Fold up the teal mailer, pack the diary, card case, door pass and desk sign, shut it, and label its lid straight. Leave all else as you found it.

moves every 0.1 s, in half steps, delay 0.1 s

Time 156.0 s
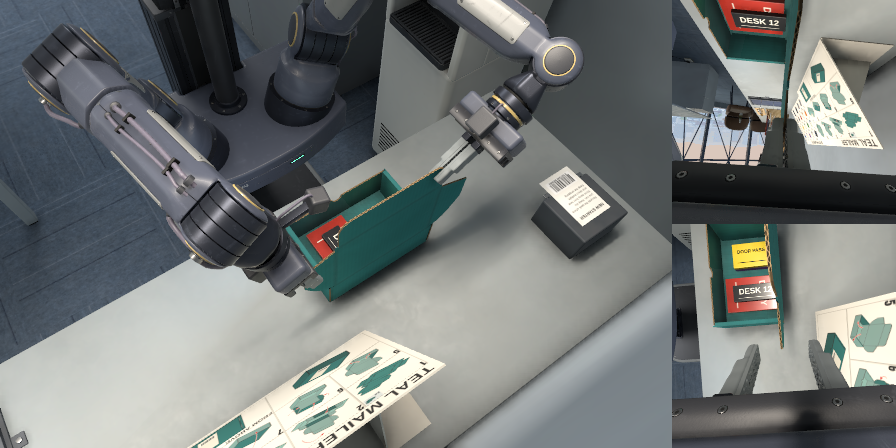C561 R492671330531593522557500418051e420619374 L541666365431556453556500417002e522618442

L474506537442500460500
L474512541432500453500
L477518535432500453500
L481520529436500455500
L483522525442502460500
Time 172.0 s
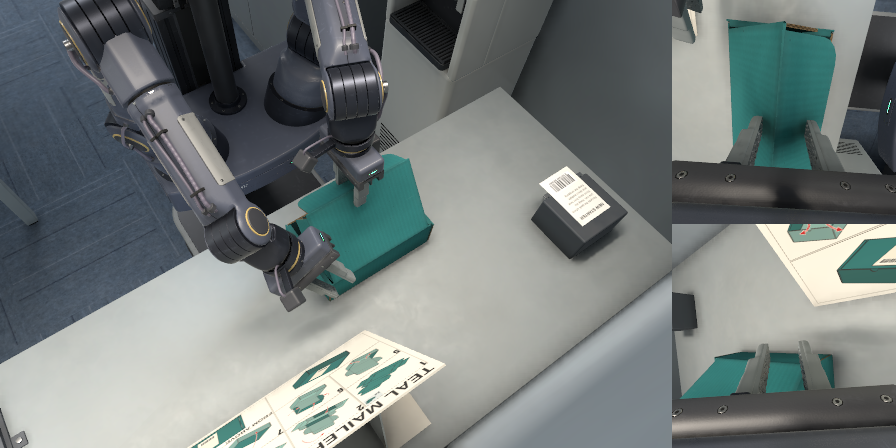C561 R508702334563578501431556454030e429614388 L509687372502600496444504583045e492610449

R509562536 L494522512508500504500
R499524518 L494522510
L496524508498500498500
L498530504490498494500
L500530500488498494500
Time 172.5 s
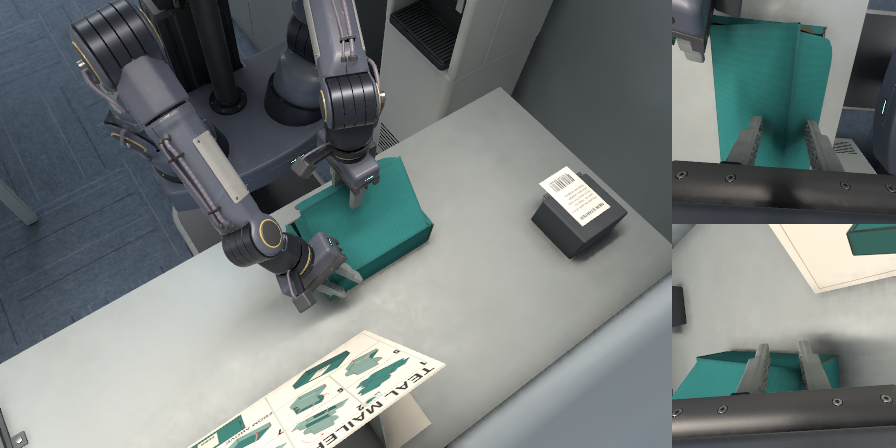C561 R510712339564577501432557455030e433617383 L508693374501600498444502583044e492610448

L504524496494500496500
L504514496
hold
hold
L504510500496500498500
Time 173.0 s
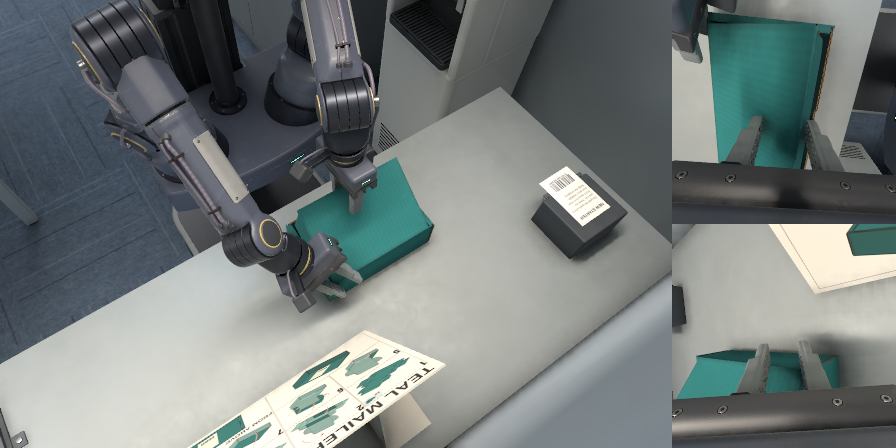C561 R510712339564577501432557455030e433617383 L508697374504600495444506583045e492610449

L508516500492502496500
L506516500492502496500
L504516502492500494500
L500518502488500492500
R500500506 L498518504486500491500
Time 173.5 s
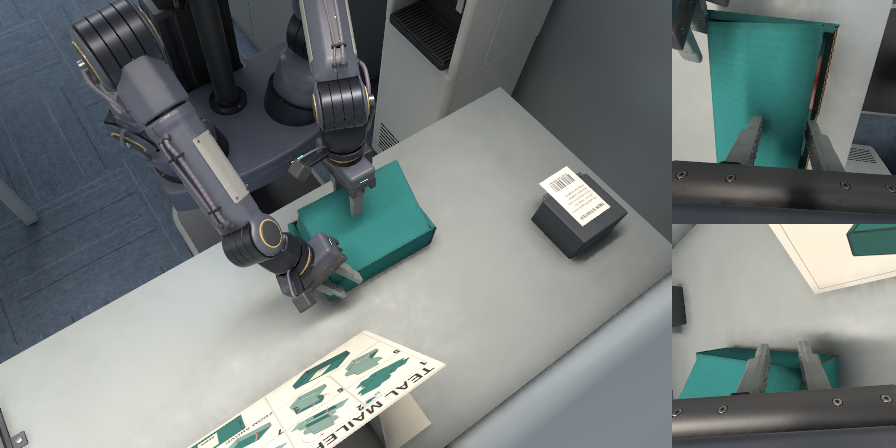C561 R510712339564577501432557455030e433617383 L509700374508599489446514583045e491610451

L498518506482500489500
L496520508478500487500
L496522508477498485500
L496520508478498487500
L496512506486500491500e476500511
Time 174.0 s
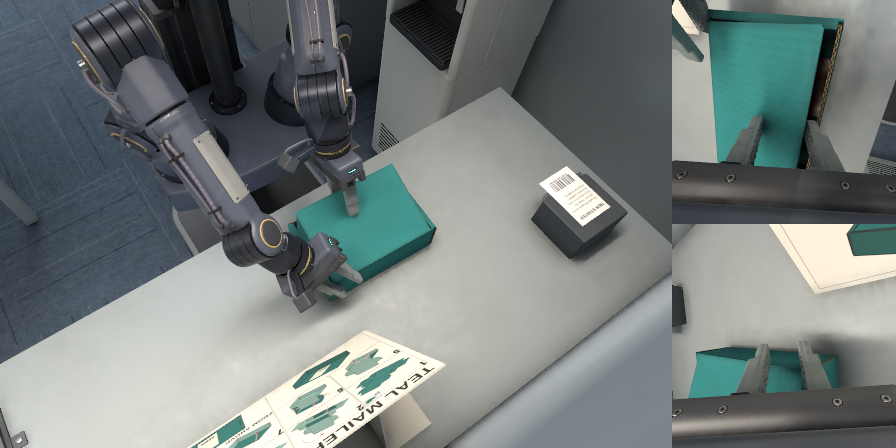C561 R510712339564577501432557455030e433617383 L508705376520594470449535578045e487608458

Le486500501
hold
hold
L504500502508502506533
L506500502516504511500
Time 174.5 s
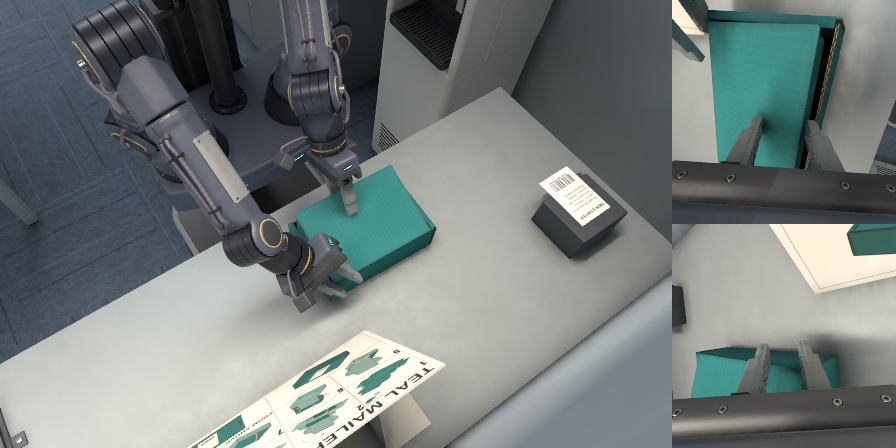C561 R510712339564577501432557455030e433617383 L507706376521592467450539577045e484608460

L506500502512504508500
L502502502506502504500
L498506504512500508500
L498512506522500513500
L498512506525500515500
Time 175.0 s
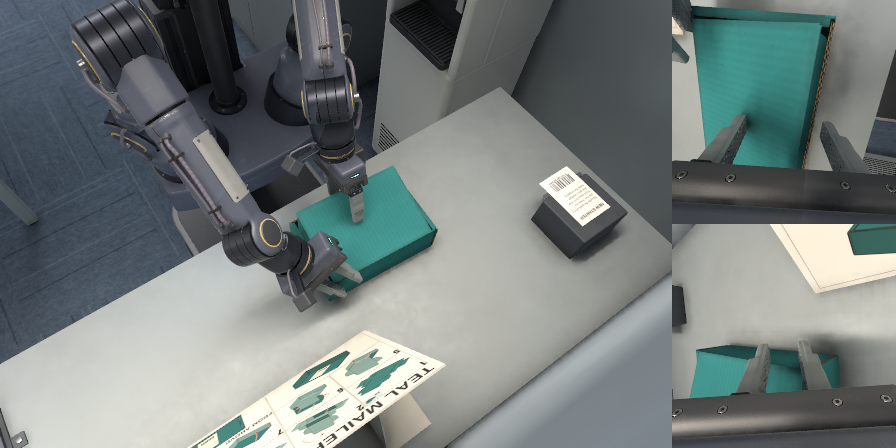C561 R510712339564577501432557455029e433617383 L508707377513597479449525583078e490608456

L496512506523500515500
L498514506520500513500
L498514504518500511500
L498514504512500508500
L500514502508500504500
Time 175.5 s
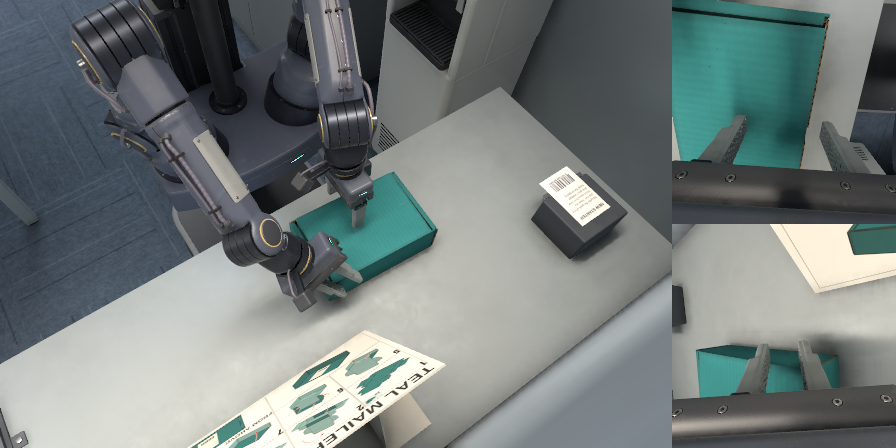C561 R510712339564577501432557455030e433617383 L508710377502600497448503585077e493611446

L500516502
hold
hold
R494454496500500504500e495486530 L500482502504502502500e498500504
R482412491500500510500 L504450496502504502500e501496514
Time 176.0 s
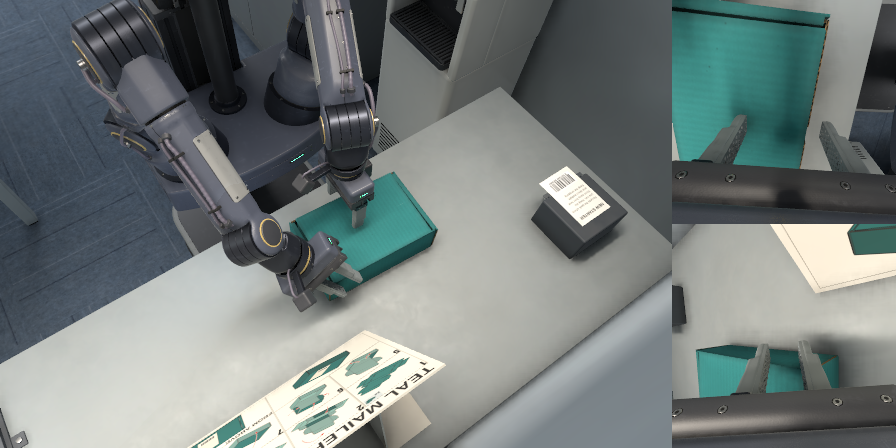C561 R510712339563577502431557455030e433617383 L508710378501600498448502585078e493611444

R446406496495500522500 L519440471496504498500e504498502
R410430500493500536500 L536458441488502494500e503508476
R392448502492500542500 L551478414484500491500
R384456501494500544500 L562490394480500489500
R376464499496498546500 L569496387478500487500
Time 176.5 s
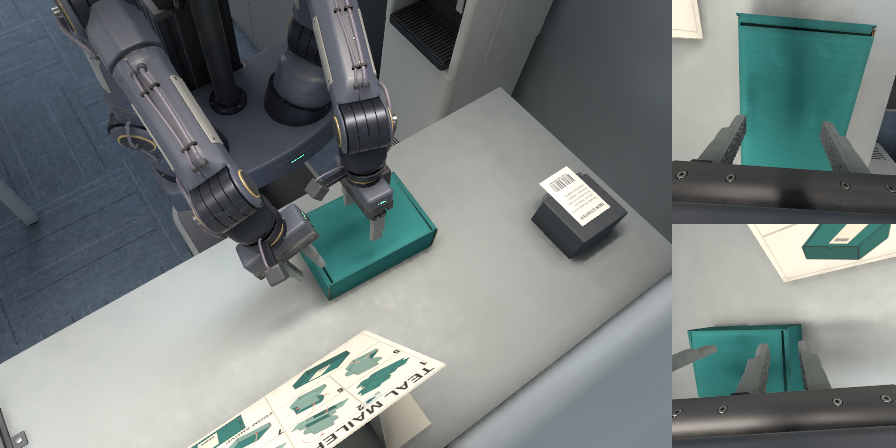C561 R490692338540592497419534452030e425610398 L517699362506599490450512586078e494613441

R374474499500498546500 L567498387478500487500
R374482497504498546500e492496512 L564506390480500489500e513548426
R380488495504498544500e504498508 L560516398482500489500
R424492497503498528500 L549534418484500491500
R474496501 L532548443488500496500
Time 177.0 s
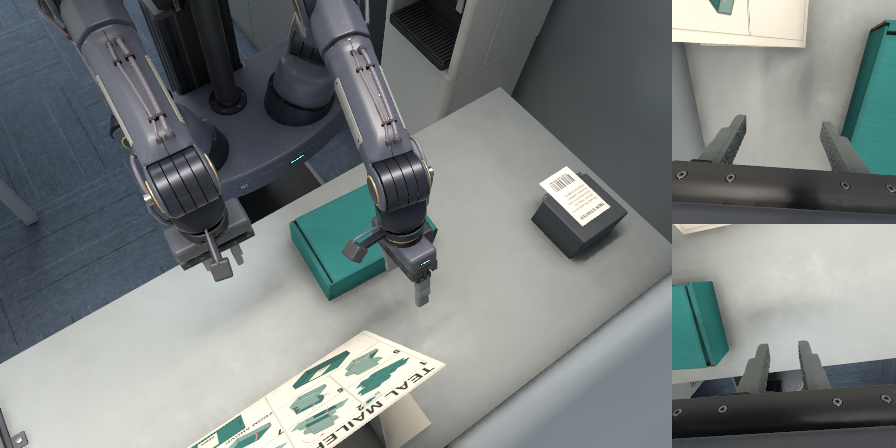C561 R458686337502600499413502451030e418608403 L534702332516595474452530582078e498625421

R496498504502500504500 L519550469
L502544496496500498500
L470522549
L438506602
R498498504 L433498615e455434582
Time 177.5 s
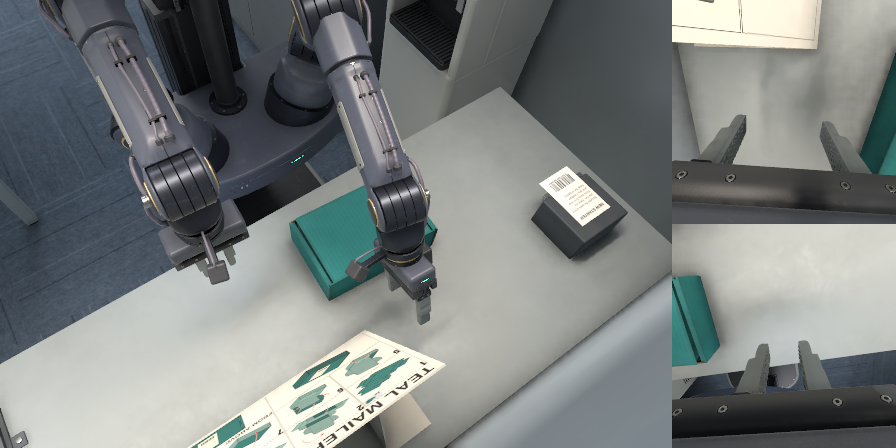C561 R457686337500600501413500450030e419608403 L533712334517594470453535581078e499629417

L461500573
L489494524504500500500
L504464494506500502500
L504436492508500506500
L491436516514500509500
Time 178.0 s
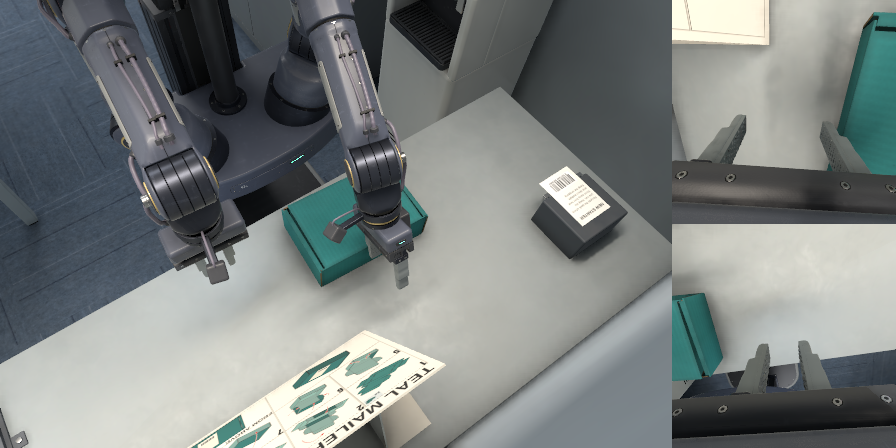C561 R457686337500600501413500450030e419608403 L527707345516594472452533582078e493619429

L474450545520500511500
L455476576520500511500
L444500600520500511500e488472556
L433512615520500513500e487472564
L431516615520500511500
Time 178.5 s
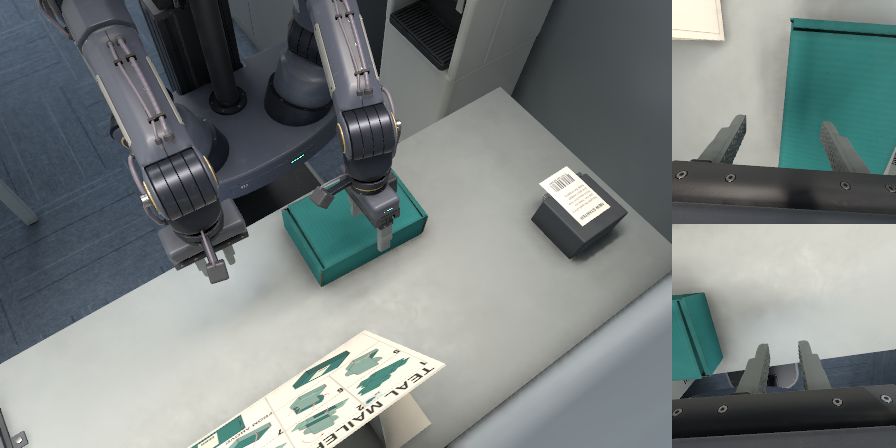C561 R457686337500600501413500450030e419608403 L517700363507599488450514586078e494614439

L438514608518500509500
L451510586514500509500
L472506551
hold
L498500502
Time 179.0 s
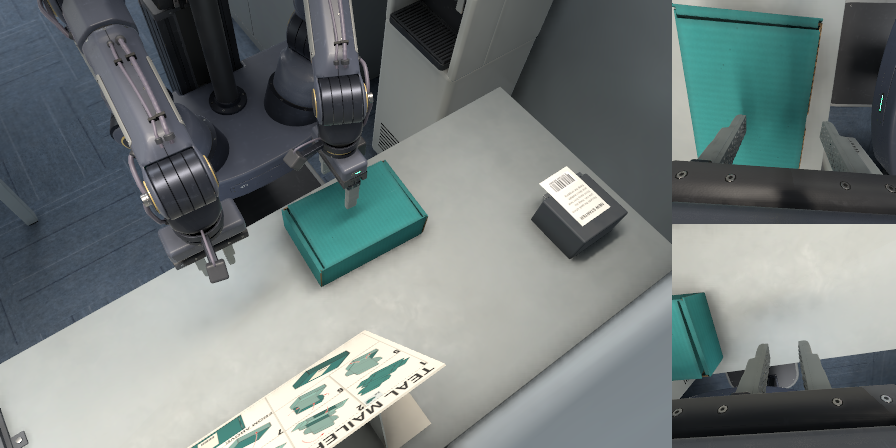C561 R457686337500600501413500450030e419608403 L504702384500600499450501586078e494609454

hold
hold
hold
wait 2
L500520504500498500500
L500540506
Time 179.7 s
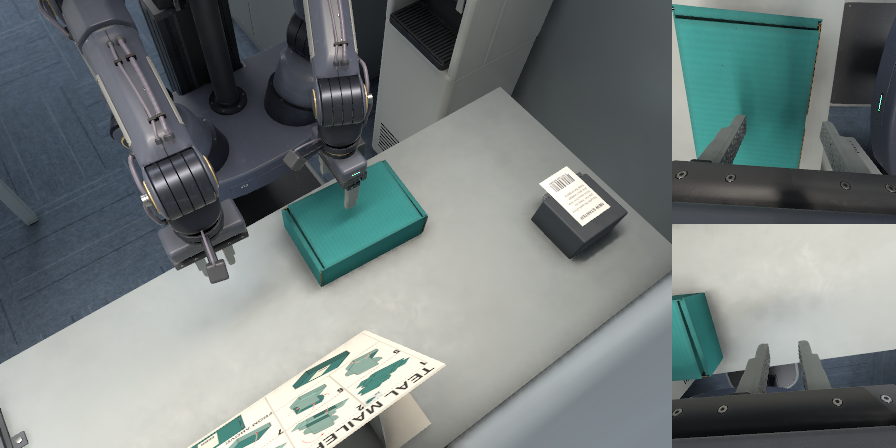C561 R457686337500600500413500450030e419608403 L504703384500600499450500586078e494609454

L498538506
L498522504e488504488
L500516502e488504490
L500516502e496504490
L500512502
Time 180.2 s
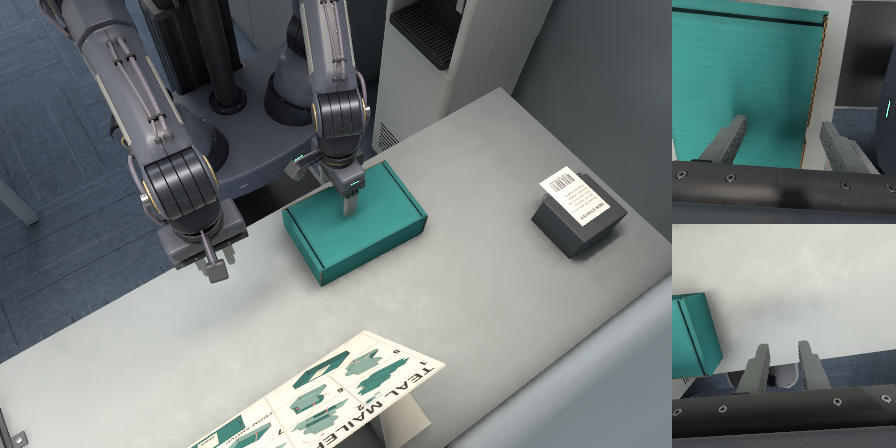C561 R457686337500600500413500450030e419608403 L504711385500600500449500586078e492610450

hold
hold
L514462505500498498493
L534426507496498496500
L568438513488500494500
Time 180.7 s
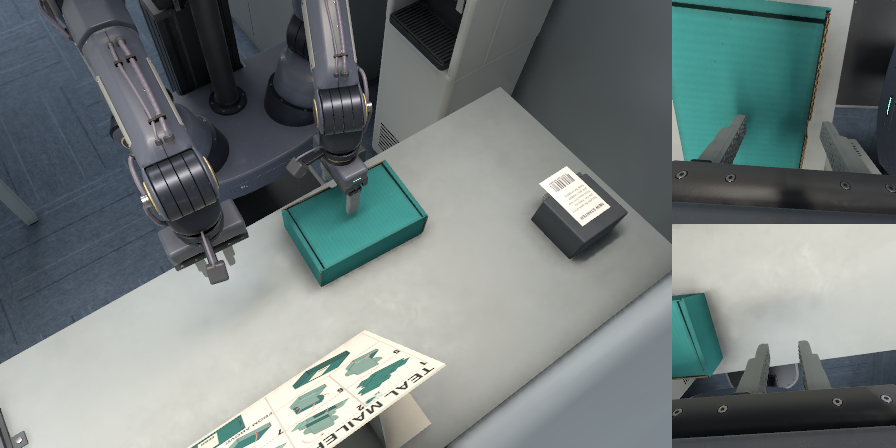C561 R457686337500600501413500450030e419608402 L506706385502600498448502586078e493609451

L597474518484500489500
L615492519482498487500e536494539
L615494519480498487500e533496535
L613494519480498487500
L613494519480498487500
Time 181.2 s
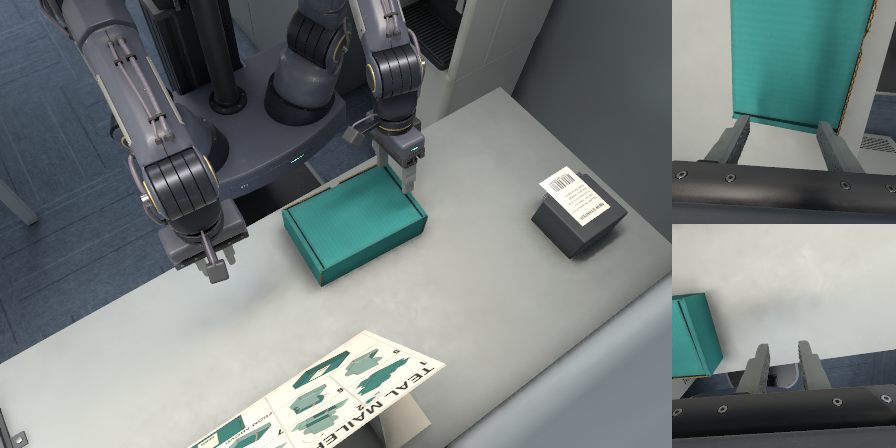C561 R457686337500600501413500450030e419608403 L534700389511598482449521583071e503607464

L613494519480498487500
L615492519481498485500
L613492519481498485500
L611492518480498487500
L613492519478496487500
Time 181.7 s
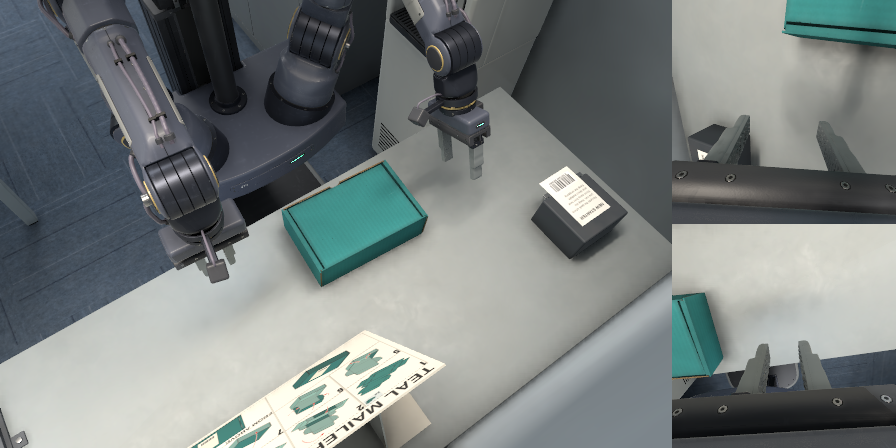C561 R457686337500600500413500450030e419608403 L566699394523591465451542577071e513608471

L611492518478498487500
L611492518481498485500
L613492519481498485500
L609492518480498487500
L601492518482498489500e544520490
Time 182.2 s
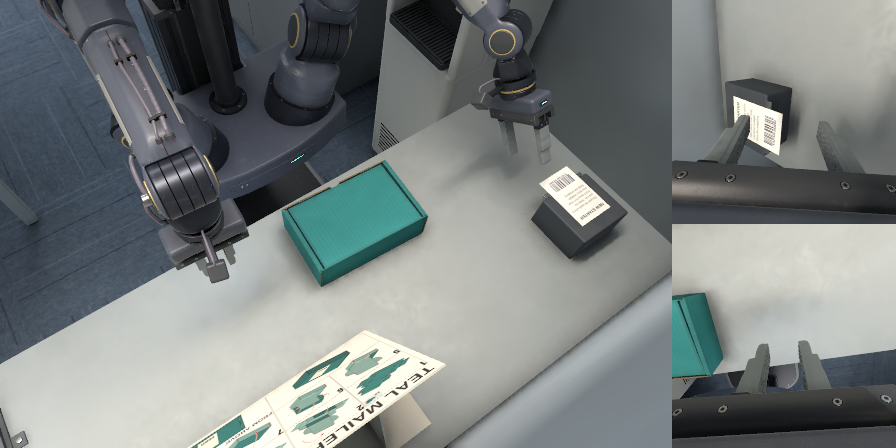C561 R457686337500600500413500450030e419608403 L597697398534580450456561566071e523611471

L566494511488498492500e528514491
L520494501494500496500e510504496
hold
L496498500
R498500502
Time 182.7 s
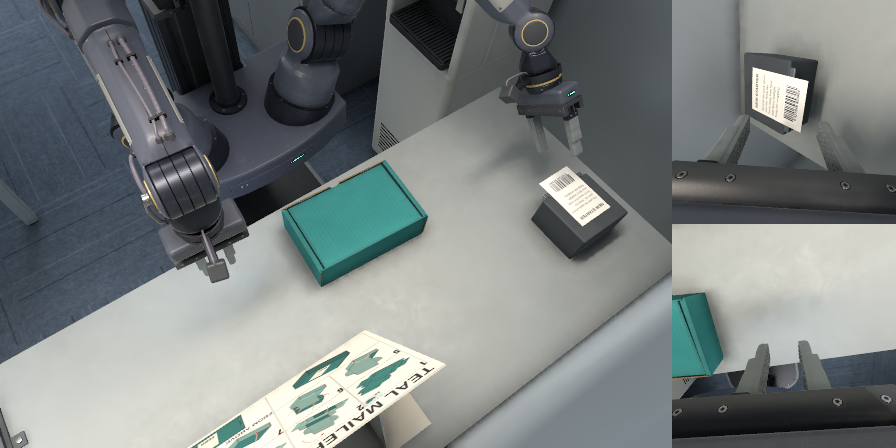C561 R457686337500600500413500450030e419608403 L609696400538574445458567561071e529614469

hold
hold
L496498500
L496498498
hold
hold
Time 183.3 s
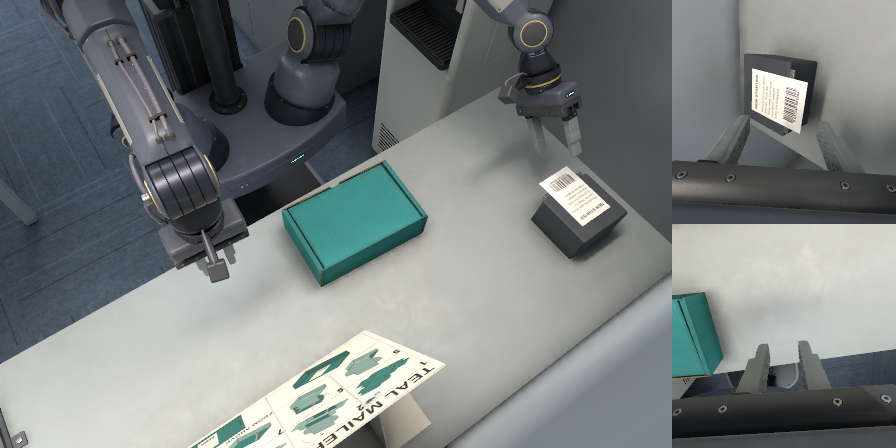C561 R457686337500600500413500450030e419608403 L609696400538574445458567561071e529614469

hold
L506516488
L515536475
L519540471
L517536475
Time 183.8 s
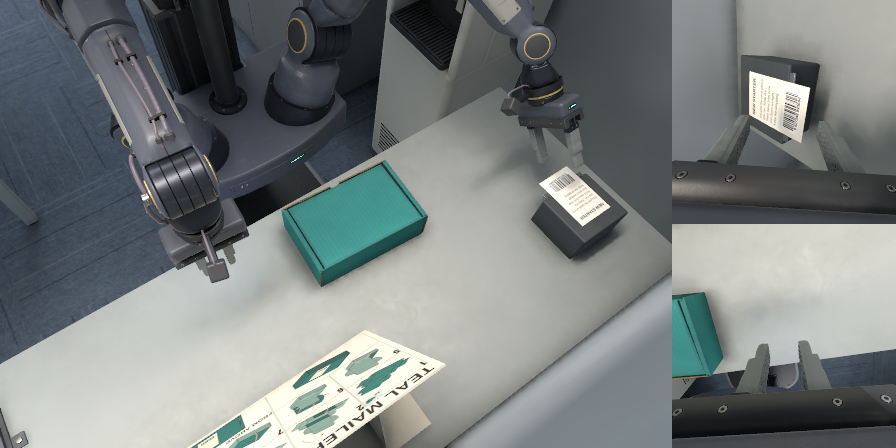C561 R457686337500600500413500450030e419608403 L611701396538574445458567561071e532616466

L513526480
L509518486
L504510490
L502504494
L500500500
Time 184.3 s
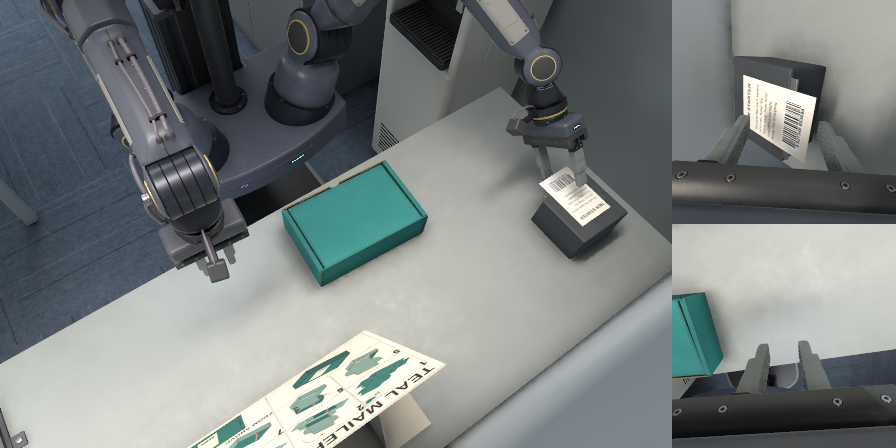C561 R457686337500600500413500450030e419608403 L614708391538574445458567561071e538620460

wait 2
L498498500
R498498502500500500510 L498498500500500500460
L498498500500500500460
L498498502500500500460
R498500500
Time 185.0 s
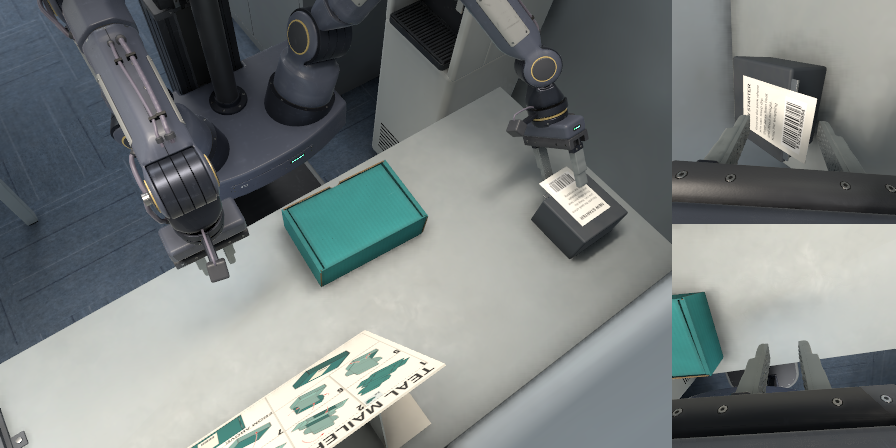C561 R457686337499600501413500450035e419608403 L614708391538574445458567561065e538620460

L498498502500500500460
L500496498500500500460
L502498494500500498469
hold
hold
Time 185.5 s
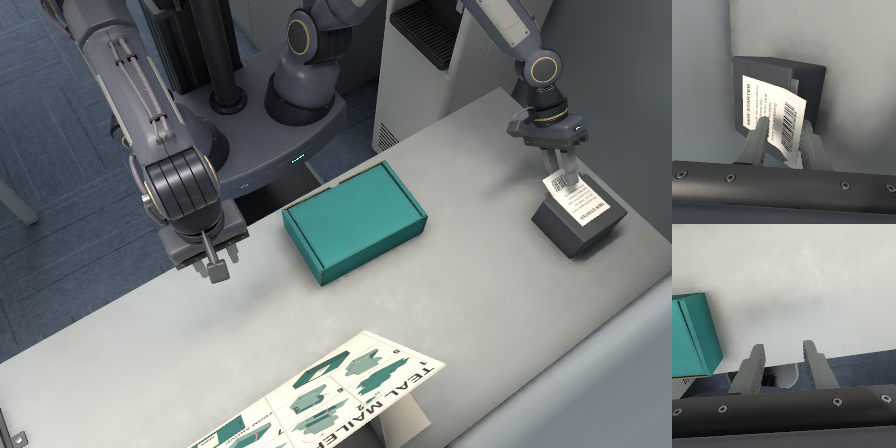C561 R457686337499600501413500450040e419608403 L614708391538574445458567562027e538620460

hold
hold
R498498502
R506498502 L498488504
R542500504 L496446504
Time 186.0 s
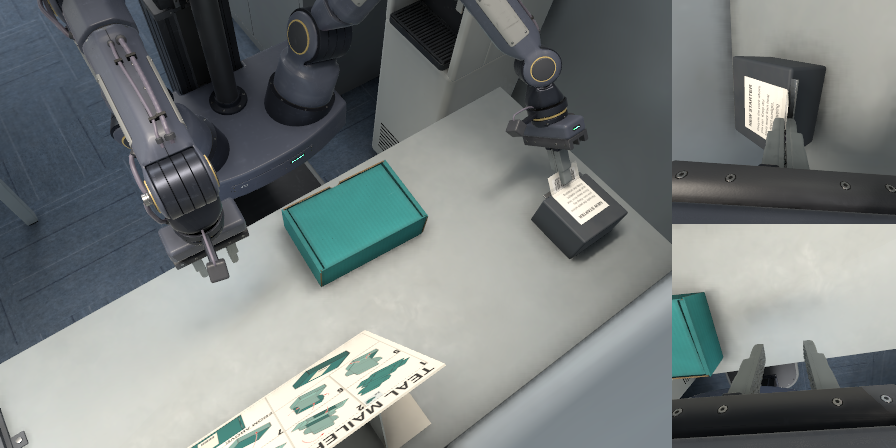C561 R457686337499600500413500450040e419608403 L614708392538574445458567561000e538620460

R578502505504500502500 L490406504
R594502506 L458408500
R598502506504500502500 L426426489498502500500
R598500506506500502500 L401458476
R600502504506500502500 L387482467496502498500e445478528
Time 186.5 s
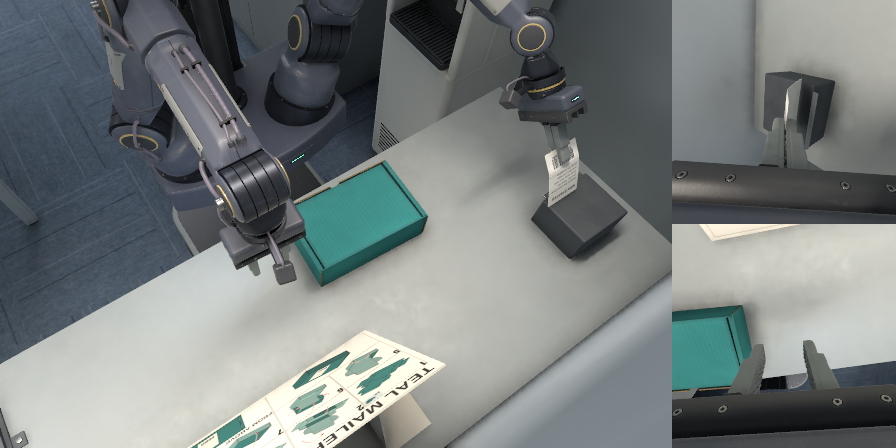C561 R479687338497600504413499450040e436612400 L603688390538573444459568561000e526613466

R598502504506500502500 L381494461
R590502506 L383498463498502498500
R552500504502500500500 L385498465498504498500
R516500503 L383498465496504498500
L383496463
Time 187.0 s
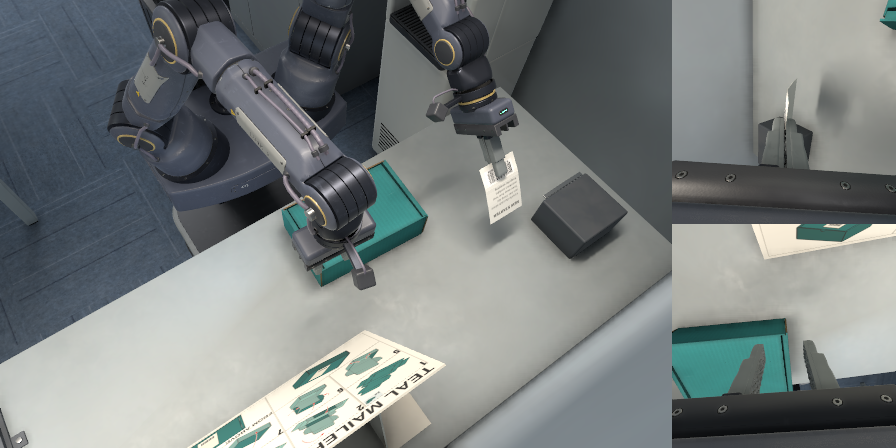C561 R501687339495600508413499450040e454622395 L572687381538571441462570560000e512608472

L381496463498502500500e415492477
R498498500 L379496463496504498500
L383496463
L383498463498502498500
L381498463496504498500
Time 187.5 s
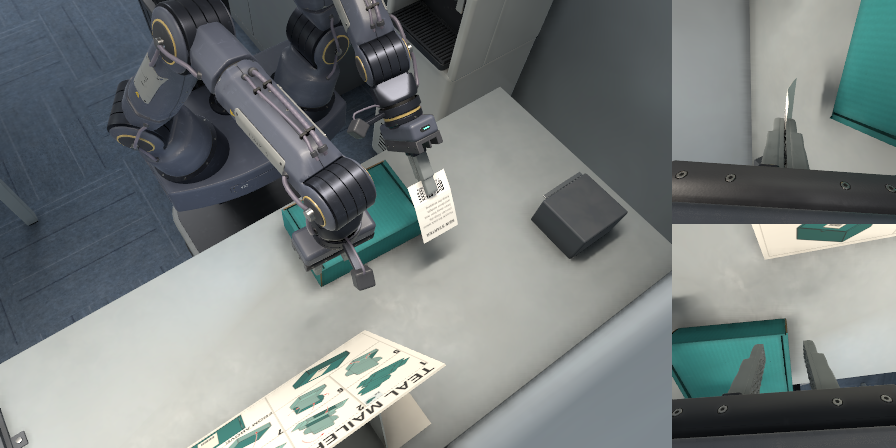C561 R501687339495600508413500450040e454622395 L541686371538569438464573559000e489607468

L381496465
L387496467498502500500
L427498479498502500500
L474500493
L498500500
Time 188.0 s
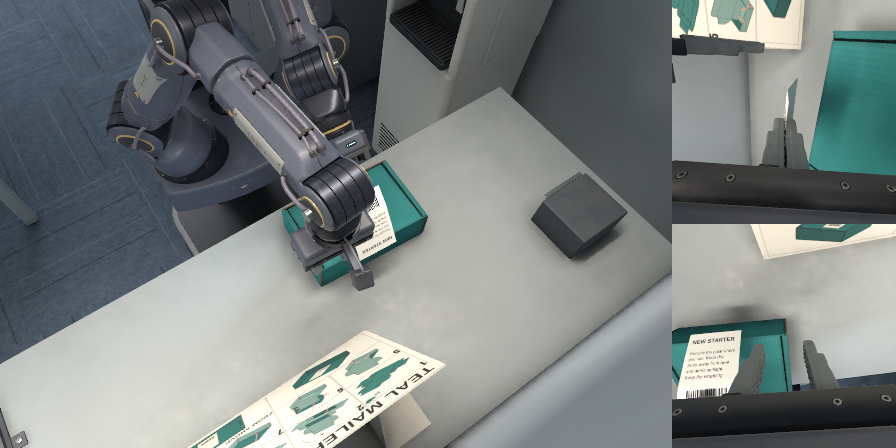C561 R500687339495600508413500450040e454622395 L515686363538567436466574557000e466611465

hold
hold
hold
L502498504
hold
hold
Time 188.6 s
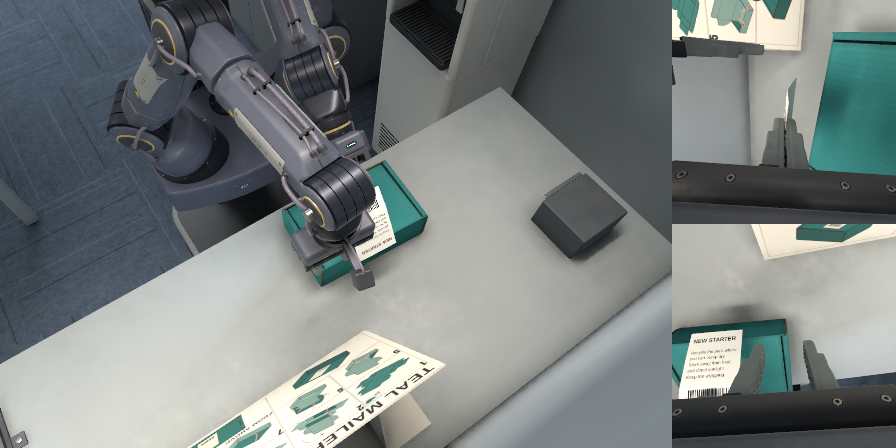C561 R501687339495600508413500450040e454622395 L515686363538567436466574558000e467611465

hold
B496500500
B485499500
B472499500
B465499500
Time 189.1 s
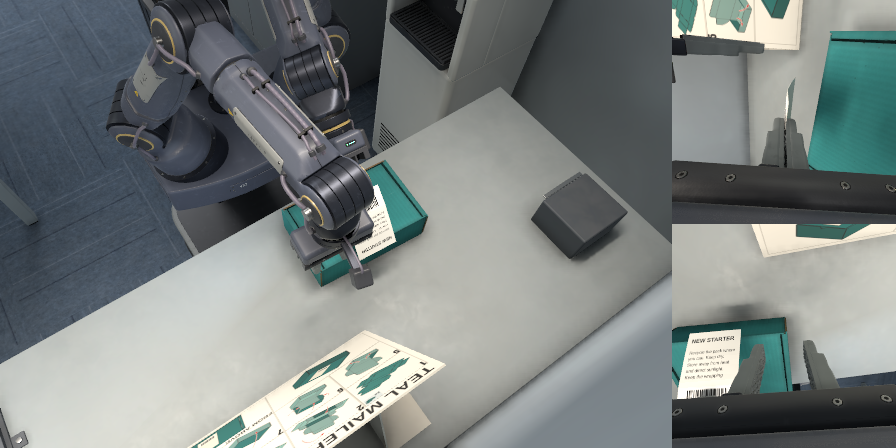C561 R499688340495600508413500450040e452622397 L514687365537567436466574558000e465611468

L500498504 B469499500
B484499500
hold
hold
hold
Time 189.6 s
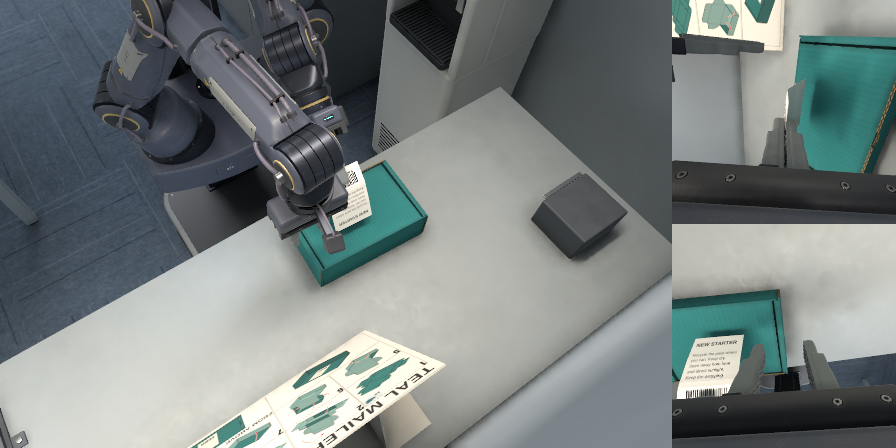C561 R492687351495600508413500450040e445622406 L507686375538567436466574557000e458611477

hold
hold
hold
hold
L500514498
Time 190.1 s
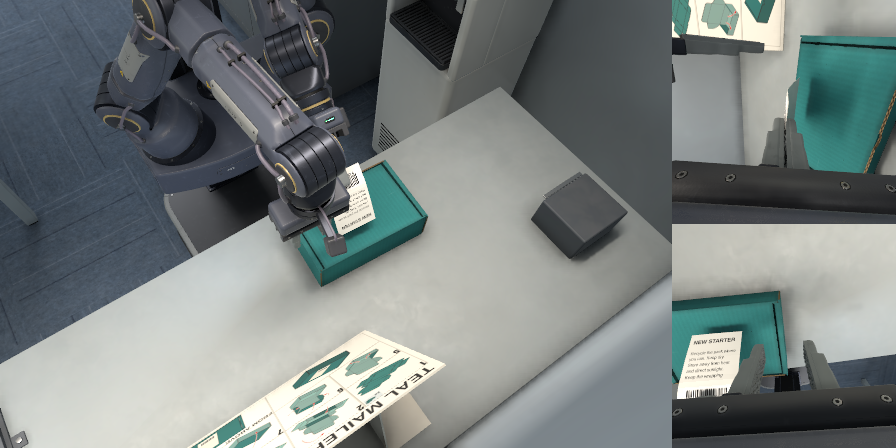C561 R492687350495600508413500450040e445622406 L507686375538567436466574558000e458611477

R502500504 L500530494
R521510515 L500534496500502500500
R541520528 L498530504
R551524534 L493530514
R549526534 L487530522
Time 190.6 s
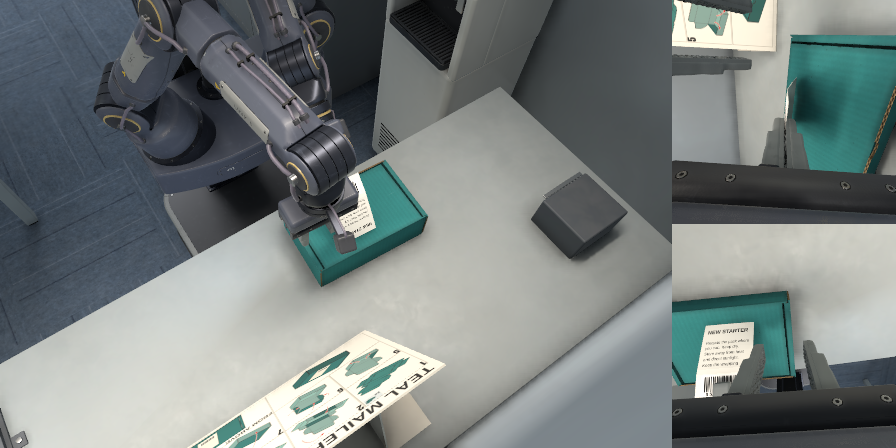C561 R497690353495600508413500450040e448623407 L507693374537567436466574558000e458612472

R547528532 L485526521
R547532532500498498500 L487524520
R545536530 L491520514
R539538528 L496512508
R521524517
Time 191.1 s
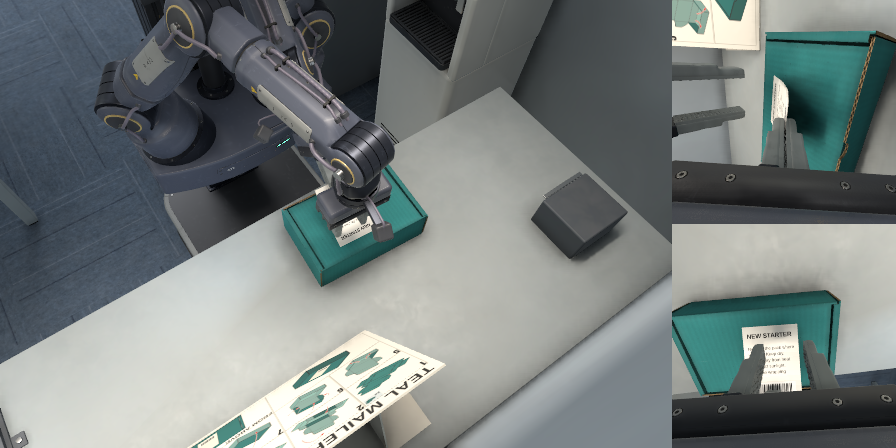C561 R510698361495600508414500450040e455628409 L504700378537567435467574558000e454613472

hold
R498498502
hold
hold
L502502496
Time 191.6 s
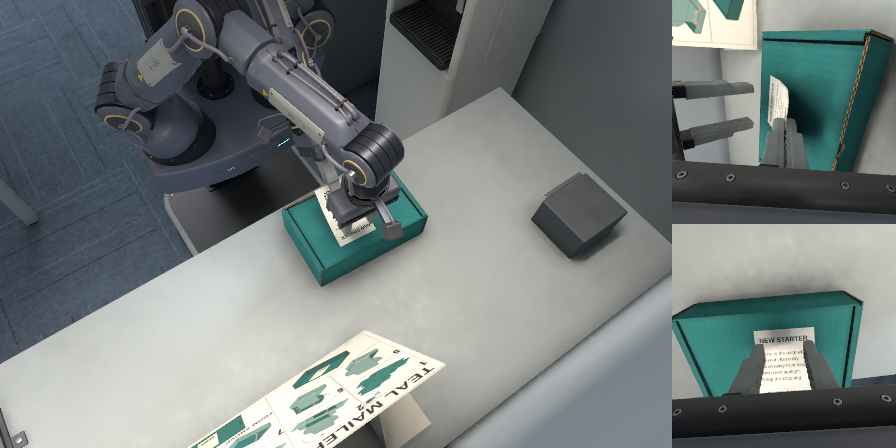C561 R513702364496600508414500450040e457630410 L504701379537567436466574558000e454614472

L506506490
L504504492
hold
hold
hold
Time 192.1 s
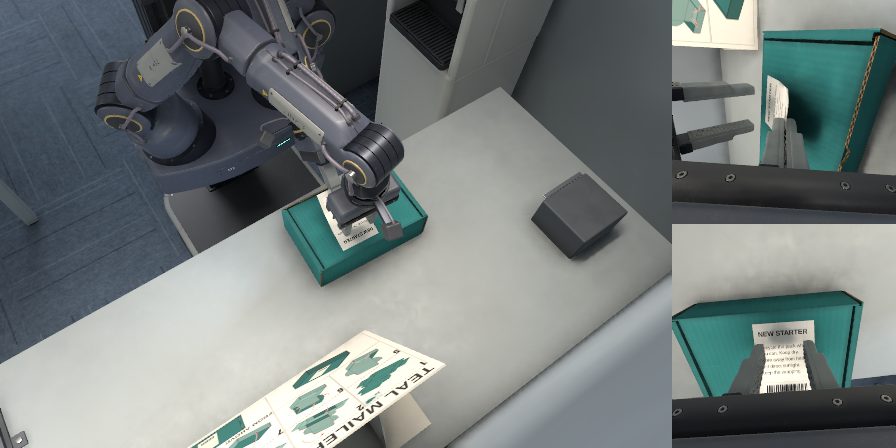C561 R513702364496600508414500450040e457630410 L505702377537567436466574558000e455614469

hold
hold
Le508498500
hold
Le510496498
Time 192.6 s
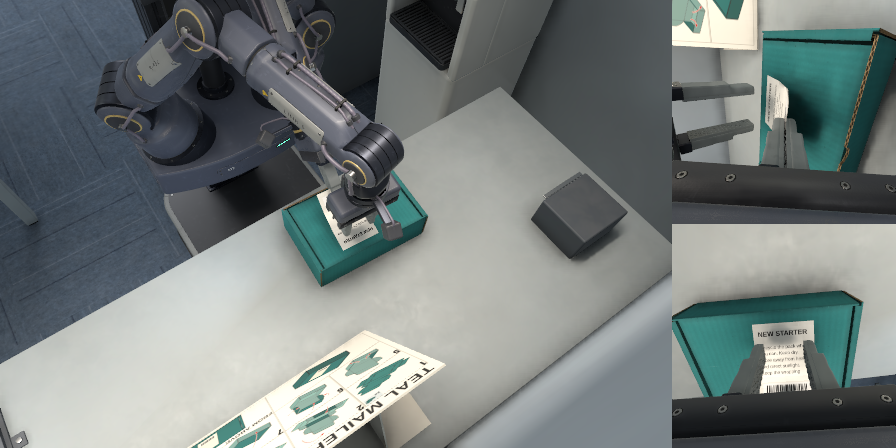C561 R513702364496600508414500450040e457630410 L505702377537567436467574558000e455613469

hold
Le510496500
hold
Le512496500
Le516494501
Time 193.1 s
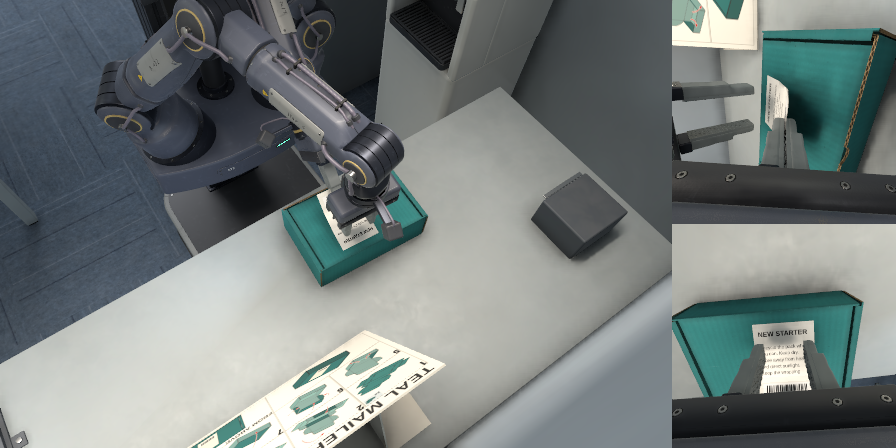C561 R513702364496600508414500450040e457630410 L505702377537567436466574558000e458613470

hold
Le518494501
Le526492501
Le528492501
Le534492501
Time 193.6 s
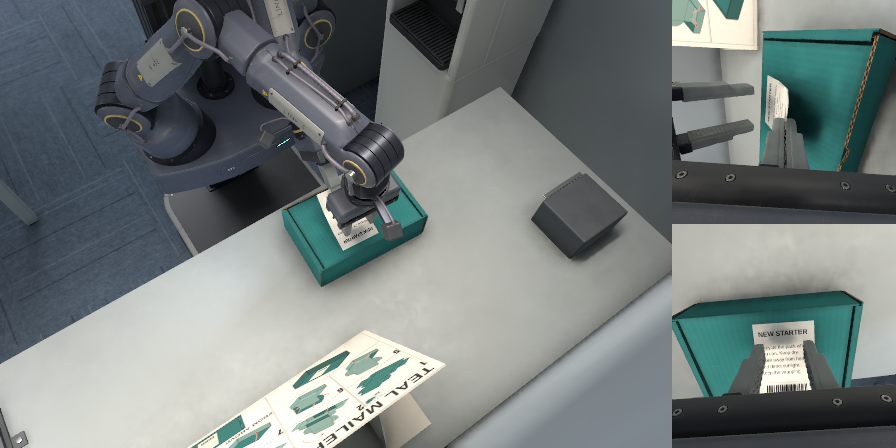C561 R513702364496600508414500450040e457630410 L505702377537567436466574558000e462611470

Le542490502
Le552490500
Le560490500
Le562492500
R500500502 Le554496500
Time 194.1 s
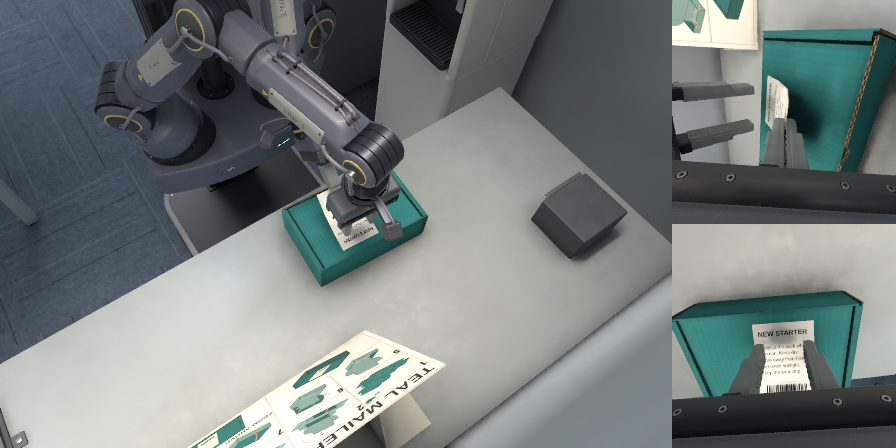C561 R513702364496600508414500450040e457630410 L505702377537567436466574558000e475608471

R500506502 L498500504
R498512502 L496504506
R496520502 L494514508
R498528502 L494520508
R498530502e512508506 L496522506
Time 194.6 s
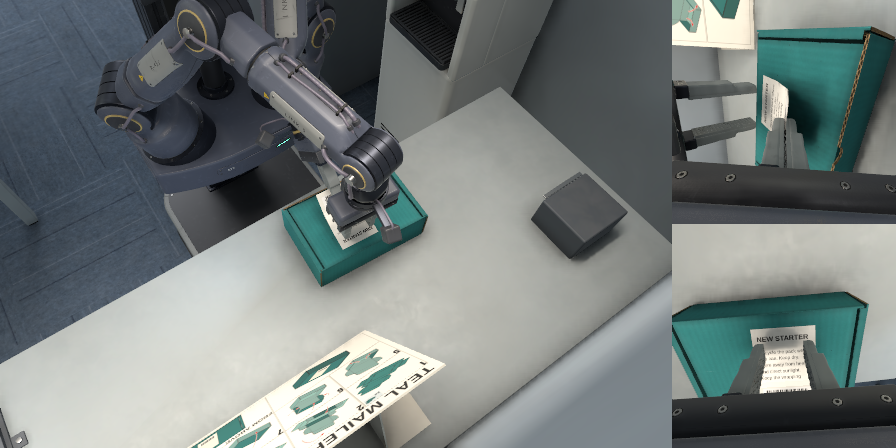C561 R513705364496600508414500450040e458630410 L504704378537567436466574558000e481608470

R498528504e512508506 L496520506
R498520502
R498512502
R498508502
R498510500
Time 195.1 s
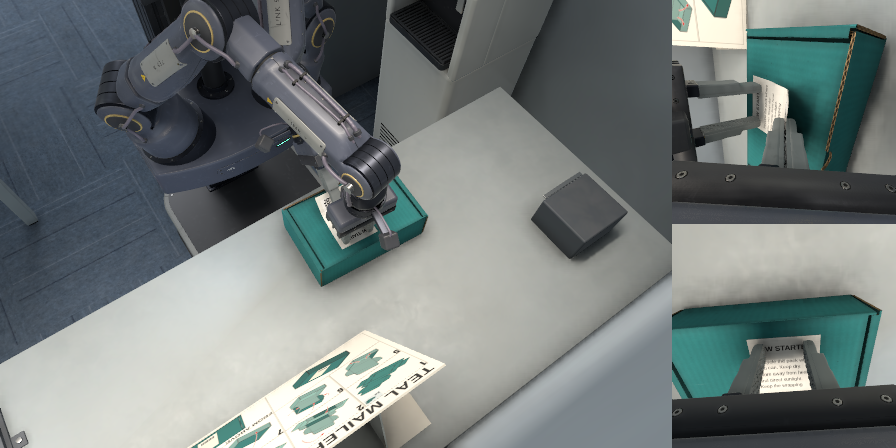C561 R513711364496600508414500450040e460631411 L504707379537567436467574558000e478608467

hold
hold
L500498502500500500512
hold
hold
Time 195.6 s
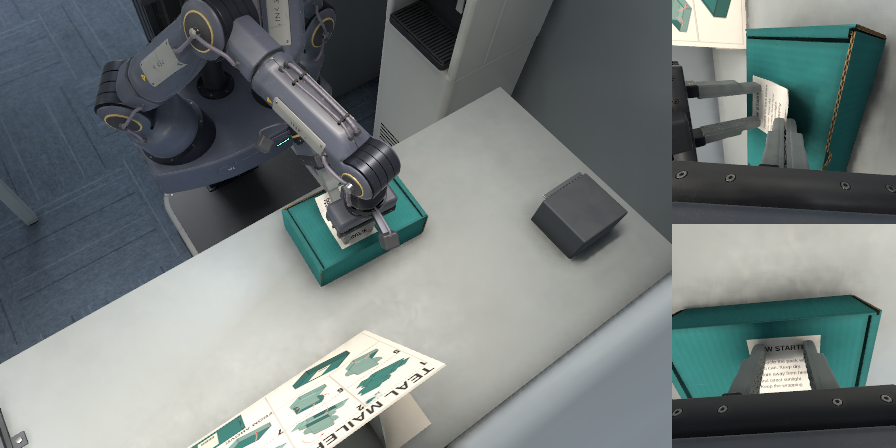C561 R513711364496600507414500450040e460632411 L504707379537567436467574558000e478609467

hold
hold
hold
L498496502
L494488508
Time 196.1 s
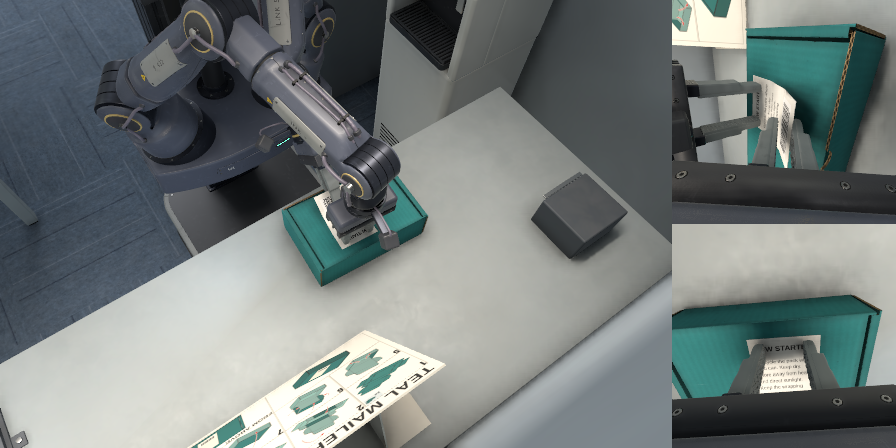C561 R513711364496600507414500450040e460632411 L504707379537567436467574558012e478608467

L493478516
L497470528
L508468540
L534472553
R498508502498500500500 L558478562
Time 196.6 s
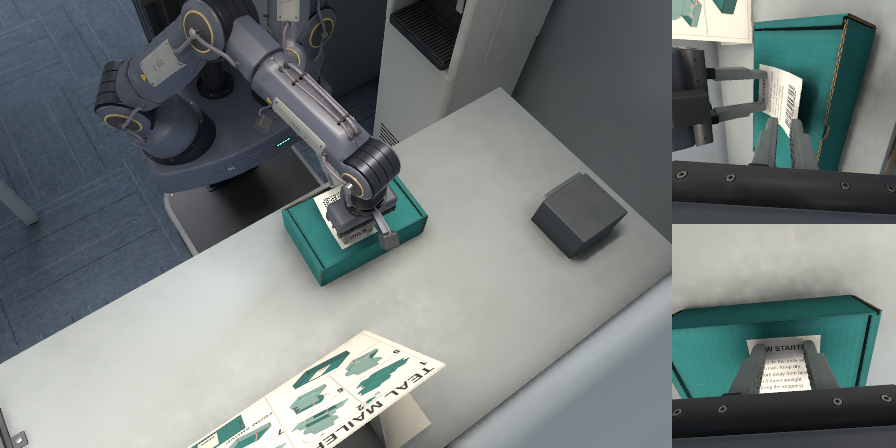C561 R513711364496600507414500450040e460632411 L505701386537567435467574558012e485607478

R498500504496500498500 L570480563
R494492512494500496500 L574480559
R481490531490500494500 L574480555
R470492545490500494500 L574478557
R476502539 L576478557e584568601
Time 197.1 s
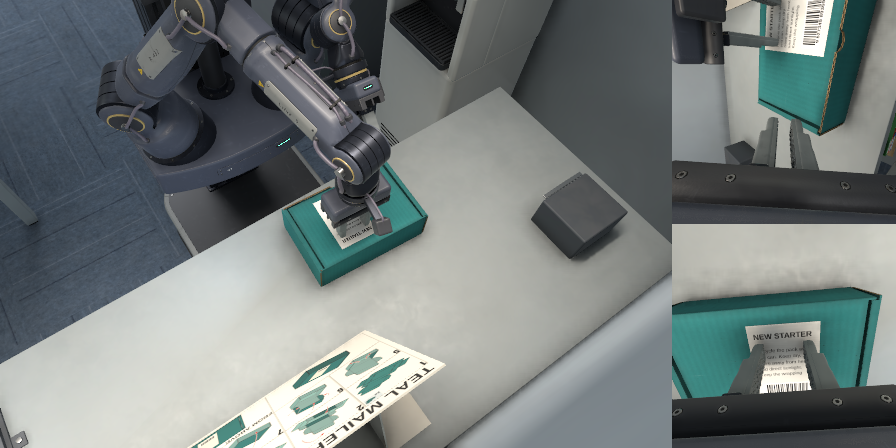C561 R510710369499600501414500449040e456627416 L525695403537567435467574558012e510612503

R487512522 L566482547e563566585
R492514508 L537490526
R494506502 L510496508
R494498504
R489490514
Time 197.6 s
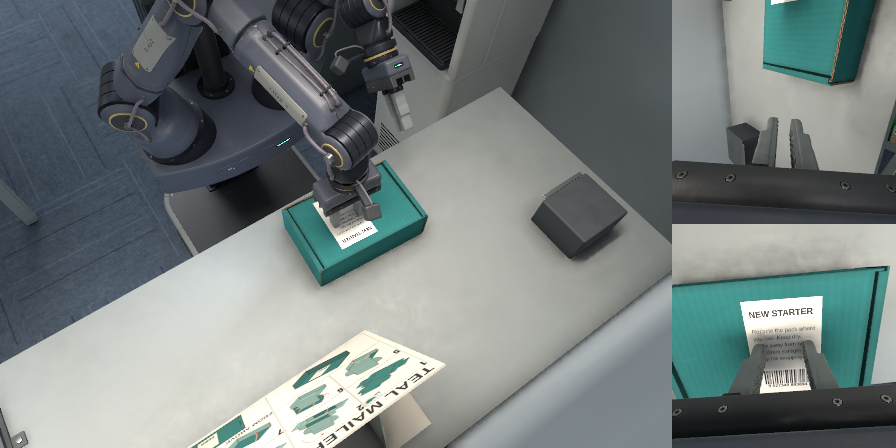C561 R508711373500600500414500449039e453624421 L537693411537567435467574558012e524624521

R481488529
R474494541
R479504535
R485512519
R492514508
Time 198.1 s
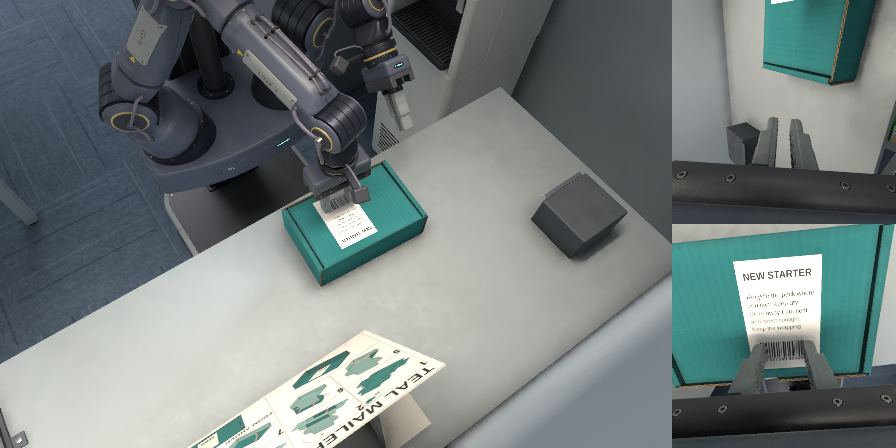C561 R503711380500600500414500450040e448620425 L536693411537567436467574558012e524624520

hold
R498496502
R498486502500500500500
hold
hold
